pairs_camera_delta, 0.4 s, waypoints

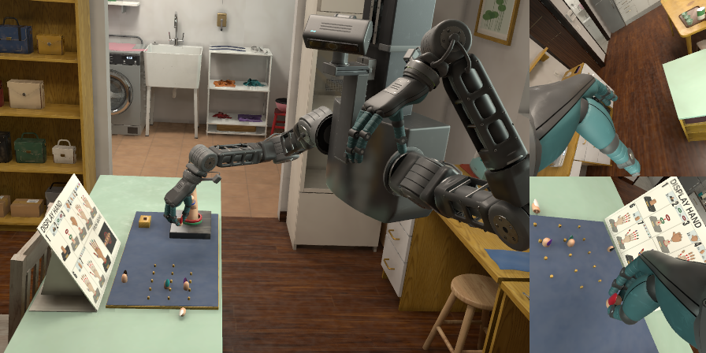R -283 143 1882, -6 84 53, -77 30 -56, 13, tips 15 32 124, 24 59 125, 6 61 125, -10 43 56. L 205 -48 1036, -7 93 35, 89 -10 44, 96, tips 15 12 123, 21 -106 124, 4 -106 125, -13 -107 122. Base. Camera 980, 7 -93 -35

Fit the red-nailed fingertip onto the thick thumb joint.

R: position x=+18 y=-71 z=+78 rotation rx=+9.8 ry=-19.6 rz=-12.8 grip=-13 thumb thumb_x=+1 thumb_y=+6 thumb_z=-1 index index_x=-1 index_y=-4 index_z=-1 middle middle_x=+0 middle_y=-2 middle_z=-1 ring ring_x=+0 ring_y=+0 ring_z=+0 | L: position x=+0 y=+0 z=+0 rotation rx=-0.1 ry=+0.0 rz=-0.1 | base forward=+0 left=+0 turn_left=+0.0
